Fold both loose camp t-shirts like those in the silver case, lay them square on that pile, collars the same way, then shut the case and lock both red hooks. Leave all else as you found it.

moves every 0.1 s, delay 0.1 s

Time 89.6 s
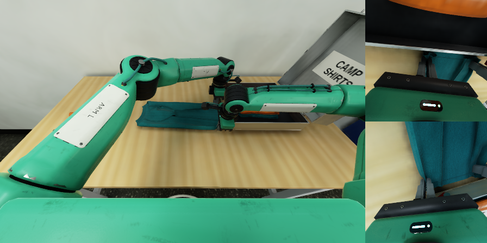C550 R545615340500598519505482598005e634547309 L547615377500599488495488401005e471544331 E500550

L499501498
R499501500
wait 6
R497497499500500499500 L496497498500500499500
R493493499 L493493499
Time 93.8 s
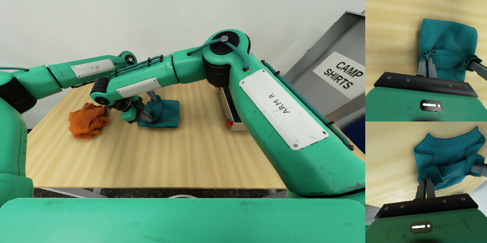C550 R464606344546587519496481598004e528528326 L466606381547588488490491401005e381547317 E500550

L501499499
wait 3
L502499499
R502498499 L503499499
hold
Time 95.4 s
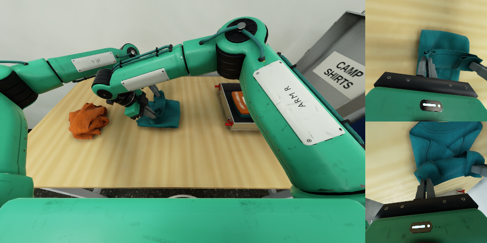C550 R471596343546587520495480598004e536522327 L473596381547588488490491401005e385542319 E500550

R529474496 L530474497
R530477495e527477497 L530476497
R527481496e521473492 L527481497
R522486497e516480493 L522487496
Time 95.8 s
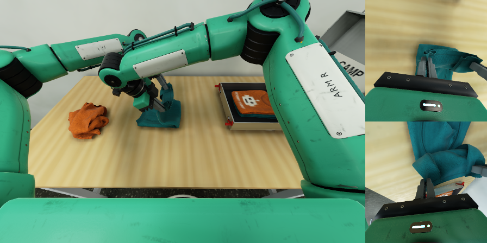C550 R483586342546587520495480598004e548512327 L485585380547588488490491401005e392536322 E500550

R512493498 L512493497
hold
R501499499 L501499500
hold
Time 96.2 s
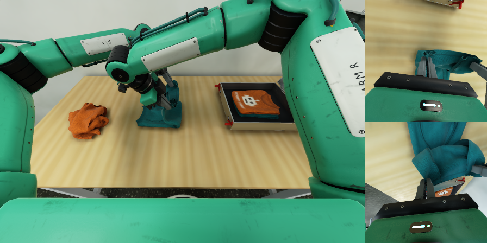C550 R488582342546587520495481598004e552506325 L490582379547588488490491401005e395534324 E500550

hold
R501499499
hold
hold
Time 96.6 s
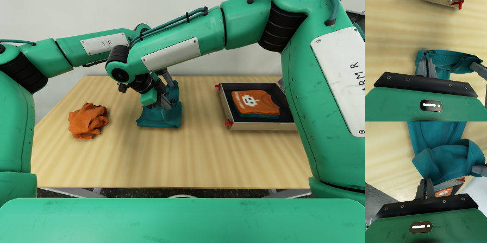C550 R489582341546587519495481598004e552506325 L490582379547588488490491401005e395534324 E500550

R494504500500500499500 L494504499501500499500
R487509500500500498500 L486509500501500498500
R480515500500500496500 L479515501500500497500
R477519501500500496500 L477520501500500496500
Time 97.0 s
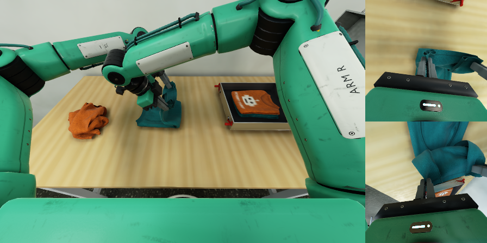C550 R485585342548586519495481598004e548508325 L486585380549587489490492401005e392536323 E500550

R478523501500500496500 L479524501500500495500
R482525501500500496500e469519499 L481525501500500495500
R485527500501500496500 L484527501500501496500
R487528500501500496500 L487528501500500496500
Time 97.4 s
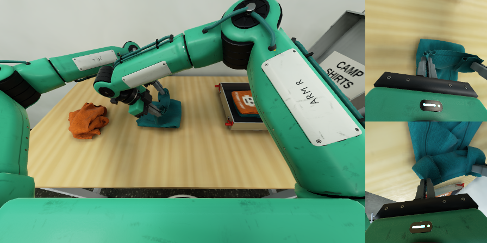C550 R476595343554582519494482598004e535516325 L478595381555583488489493401005e385544319 E500550

R490525500500500496500 L491525501500500497500
R494519500 L494518500500500497500
R498510499500499499500 L498509500
L500502499
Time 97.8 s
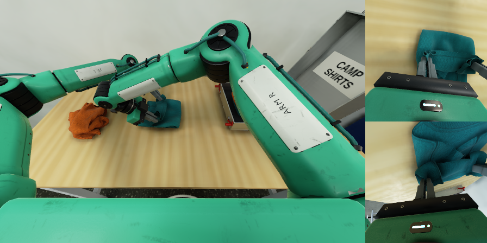C550 R472605343558579519493482598004e526524324 L474605381559580488489493401005e382551317 E500550

hold
hold
hold
R501499499500500500518 L500499499501500500517
hold
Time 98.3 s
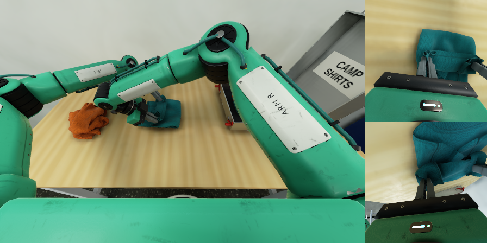C550 R472606343558579519492482598004e526525324 L474606381559580488489493401005e381552317 E500550

L501499499
hold
hold
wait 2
R495495498501500501503 L495495500500500501503
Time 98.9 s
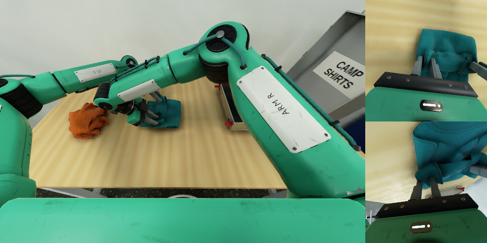C550 R472606343558579519492482598022e526525324 L474606381559580489489494401022e381552317 E500550

R488491497501500503508 L489491501499500503509
R485486495500500505500 L485486502499500505500
R485484495500501506504e497493496 L485483502499499506504e501485500
R490483496501503507500 L489482503499498507500e503483501
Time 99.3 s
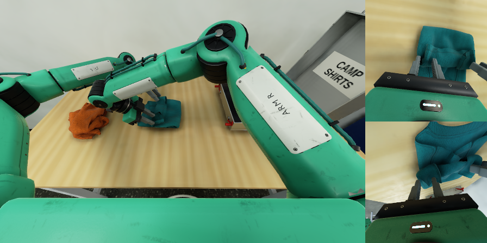C550 R468602342555581520493481598030e525524324 L469603382556582488489493401031e380550316 E500550

R494484496502505508504 L493482502498496508504e507483504
R498484497503507509500 L497484502496493509500
R499484498504509510504 L498485501495490510504
R499485498504511511500 L498486501494488510500
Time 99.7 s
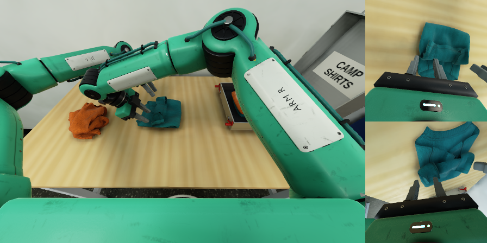C550 R464596341547586518502478598038e527519323 L466596383547587488496488401039e382542317 E500550

R500487498504513511500 L499486500494488510500
R500490498504512510500 L500489500495489509500
R501493499503509507500 L500492499497491507500
R501496499501505504500 L500496499498495504500
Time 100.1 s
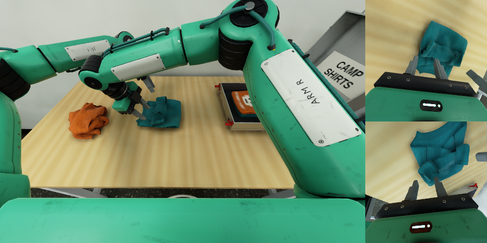C550 R463590340536592516522474594042e534516324 L465591384536592487516481403043e386535319 E500550

hold
L501499499
hold
hold
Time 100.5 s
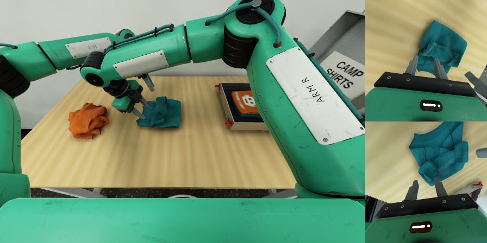C550 R463590340533593516528475593042e535515325 L464590384534593487521479404043e387534319 E500550

hold
R502499499501502501500 L502499499500498501500
R504499499502504503500 L504499499499495503500
R506499499502507505500 L506499499498492505500
R508499499503510506500e513496502 L509498499498489506500
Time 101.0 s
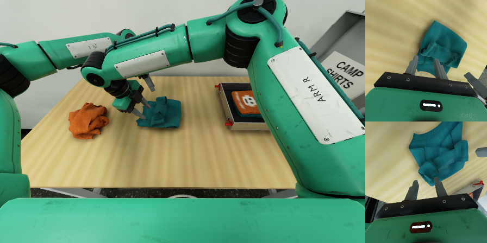C550 R464590340532593516531474592042e537515325 L465590384533594488524479405043e388533319 E500550

R510499500503513507500e518496503 L510499499497487507500
R512499500503515509500e521496504 L511500499497485508500
R513500500503516510500 L513499499497484509500
R513500500503516509497 L513499499498484509497
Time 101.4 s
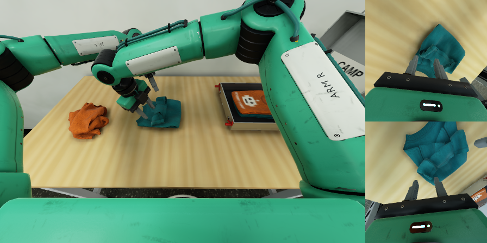C550 R468590340525596515549475583042e544513326 L469590384525596489543479412043e392529321 E500550

R513500500502516509500 L513500499498484509500
R513500500502516509500 L513500499498484509500
R514501500501515510500 L514500499499484509500e523488506
R515501500501515510500 L515500498500484508500e524488506
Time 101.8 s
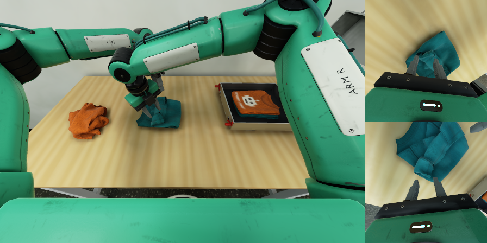C550 R473590341515598513571480568039e554512328 L474590384515598490565483426040e400524324 E500550

R515500501501515509500 L515500498500484508500
R514500501500515509500e525499500 L514501498500485508497
R514501501499515509497 L514501499500485509500
R515502501499515509500 L515501499501486509500
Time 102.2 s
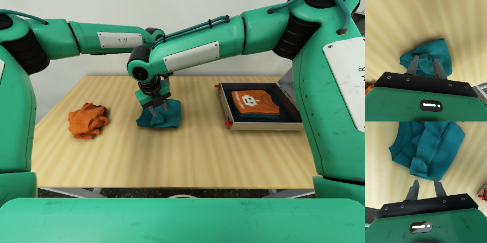C550 R478591341504599512586491550039e566511328 L479591384505600492582492444039e409519326 E500550

R516503501499515509500 L515501499501486508500
R516503501499514509500 L515502498502486508500
R515505501499514509500 L515504498502486509500
R515508502498515509500 L516507498502486509500
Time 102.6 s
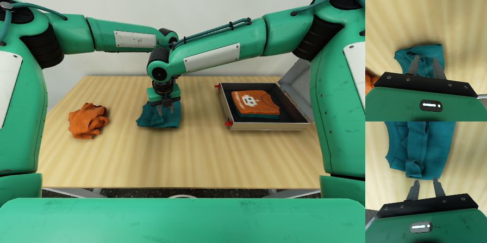C550 R485592342493599510595503530036e578512328 L485592384494600493593503463037e420516328 E500550

R516513502497514509500 L516512497503486509500
R516517503497513509500 L515517496503487509500
R514517503497512509500e524514499 L514517496503489508500
R511515502498510507500 L511516496503491506500
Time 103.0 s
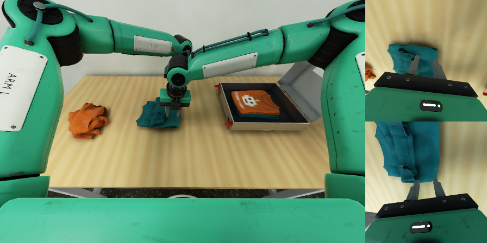C550 R491598344482598509598517509036e590517327 L492597383482598494597517483037e432516330 E500550

R508512501498508505500 L508512497503493505500
R505509500499506504500 L505508498502495503500
R503504500 L503503498501497502500
hold
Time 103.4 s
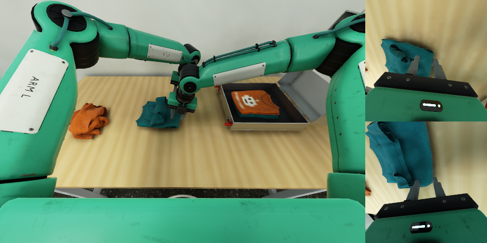C550 R495603344475596509597526496036e596521327 L496603382475597495597525494037e440519331 E500550

L500499499500500500500
L499499499
hold
hold
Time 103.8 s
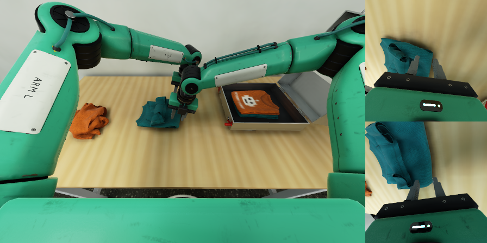C550 R495604345474596509596526496036e597522327 L496604382474596495597526495037e441519331 E500550

R499499499 L499499499
R498499500 L498499499
hold
R499500499
hold
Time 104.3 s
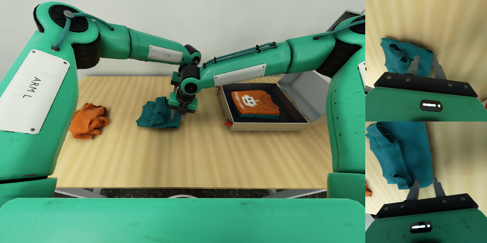C550 R495604345474596509596526496036e596522327 L496604382474596495597526495037e440519331 E500550

hold
R500507497 L500507497
R500516496 L501516496
R500520495499500500500 L501520495
R500518496 L501518496
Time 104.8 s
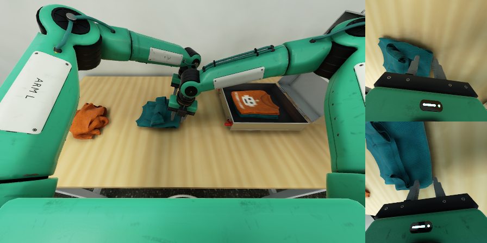C550 R495607344474596509596526496036e596524328 L496607381474596495597526495037e440520331 E500550

R500511496 L500510497
L500503498
hold
hold
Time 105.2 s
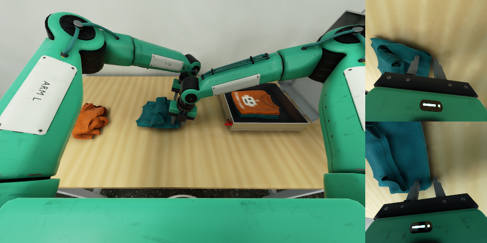C550 R495612343474596508596526495036e595527328 L496612380474596495596526495037e441523332 E500550

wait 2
R499500500 L499500499
R499501500 L499501499
R499502499 L499502499
R499502499 L499502499
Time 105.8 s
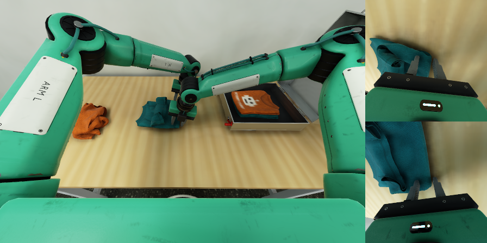C550 R494613343474596508596526495036e595527329 L496613380474596495597526495037e441523332 E500550

R499502499 L499502499
L499502499
R499501499 L499501499
R499502499 L499501499
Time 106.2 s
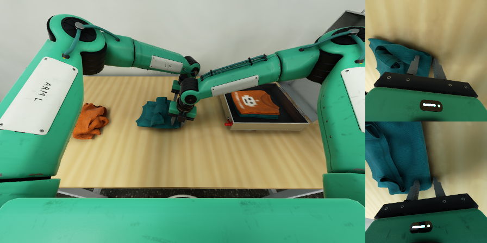C550 R494614343474596508596526495036e595527329 L496614380474596495597526495037e440524332 E500550

R499502499
R499502500500500500495 L499501499500500500495
hold
R499501499 L498500499
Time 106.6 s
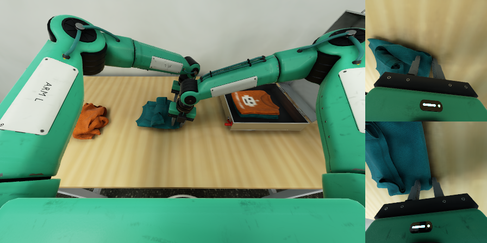C550 R494615343474596508596526495031e595528329 L496614380474596495596526495032e440524333 E500550

R499501499 L499500499
R499502499 L499501499
hold
R499501499 L499501499
